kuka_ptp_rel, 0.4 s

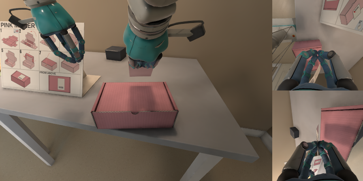R joints 88 26 -88 115 -137 90 155, 446 -19 995, 67 1 -74, -54 69 -48, 1, tips 0 -7 123, 6 0 124, 0 7 124, -7 0 122. L joints 67 51 -59 104 -102 82 107, 487 175 993, 16 -17 -97, 73 69 1, 4, tips 0 9 123, 9 0 124, 0 -9 123, -9 0 123. Torso joints 498. Base. Head 0 36. Camera 164 -1 1107, 81 -1 -59, -1 -100 0

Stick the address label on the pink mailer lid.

R: PTP_REL {A1 -1.87, A2 -1.95, A3 -1.55, A4 -2.08, A5 -1.80, A6 0.68, A7 1.56}
R: GRIP(0.0)
L: PTP_REL {A1 -0.44, A2 -1.60, A3 0.15, A4 -1.21, A5 0.36, A6 -1.02, A7 0.15}
L: GRIP(3.6)
